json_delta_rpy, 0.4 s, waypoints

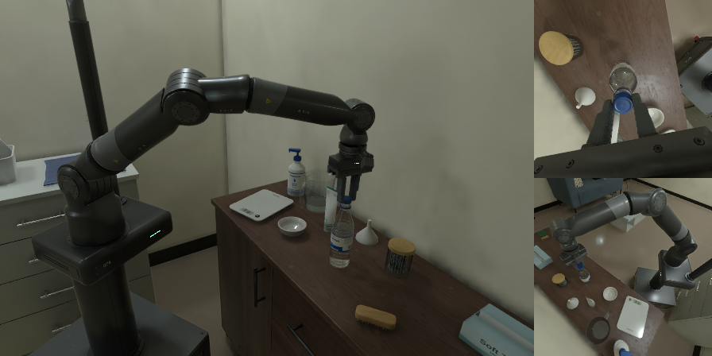R 703 310 218, 0 0 -100, -57 -82 0, 29. Camera 924 -522 643, -45 80 -41, 87 50 1

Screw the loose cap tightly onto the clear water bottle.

{"arm": {"position": {"x": 0.0, "y": 0.0, "z": 0.1}, "grip": 0.00}}
